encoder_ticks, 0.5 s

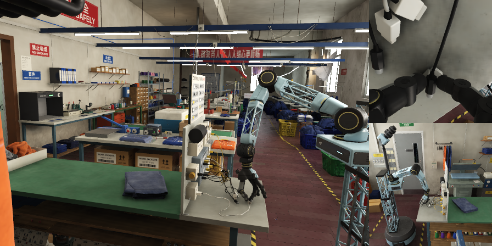R joints 40 64 30 117 117 -25 12, 544 -87 35, -11 13 -99, -89 -46 4, 12, tips 0 -17 174, 30 95 176, 0 18 176, -30 95 176. Torso joints 710. Base. Camera 876 1412 702, 4 -99 -15, -100 -5 3
2502,2772,2388,3384,3380,1764,2182,12,0,-17,174,30,95,176,0,18,176,-30,95,176,710,0,0,2048

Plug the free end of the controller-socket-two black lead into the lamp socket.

2500,2774,2387,3382,3379,1764,2183,0,0,-5,169,30,116,164,0,-1,168,-30,116,164,710,0,0,2048
